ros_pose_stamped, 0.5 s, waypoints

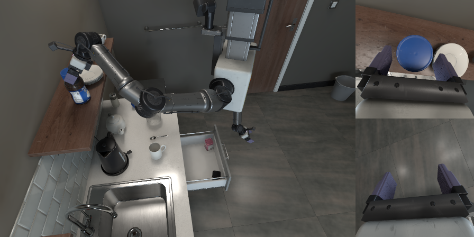R -225 -193 652, -72 -19 -67, -26 97 0, 89. L 635 472 1613, 60 28 -75, 42 -91 0, 89. Base. Camera -52 1012 2120, 25 -62 -74, -94 -33 -5
right_pose: {position: {x: -0.2247, y: -0.1926, z: 0.6521}, orientation: {x: 0.119, y: -0.905, z: 0.054, w: 0.404}}
right_gripper: {position: 0.0891}
left_pose: {position: {x: 0.6353, y: 0.4720, z: 1.6135}, orientation: {x: -0.913, y: -0.202, z: -0.347, w: 0.076}}
left_gripper: {position: 0.0891}
base: {forward: 0.0000, left: 0.0000, turn_left: 0.000}

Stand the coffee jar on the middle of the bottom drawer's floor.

right_pose: {position: {x: -0.2248, y: -0.1924, z: 0.6522}, orientation: {x: 0.119, y: -0.905, z: 0.054, w: 0.404}}
left_pose: {position: {x: 0.6553, y: 0.4817, z: 1.6077}, orientation: {x: -0.912, y: -0.202, z: -0.349, w: 0.077}}
base: {forward: 0.0001, left: -0.0002, turn_left: 0.000}
